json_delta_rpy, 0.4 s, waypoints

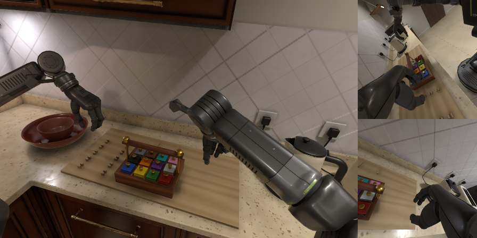R 493 -229 227, 0 0 -100, 94 -35 0, 31, tips 14 24 125, 23 70 126, 7 69 125, -10 40 66, -22 39 59. L 496 205 229, -1 0 -100, -6 100 0, 30, tips 16 -24 124, 24 -69 126, 6 -69 125, -10 -40 66, -22 -39 59. Base. Camera 46 -227 588, 85 20 -49, 28 -96 8

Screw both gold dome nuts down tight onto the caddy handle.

{"done": true}
